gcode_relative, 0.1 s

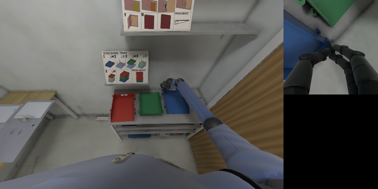R 986 -147 107, 52 7 -85, 55 73 40, 0, tips 0 -10 176, 15 16 178, -15 4 176. Base. Camera 133 6 979, 62 10 -78, 15 -99 0

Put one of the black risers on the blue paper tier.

G91 G1 X0.0 Y0.0 Z-0.5
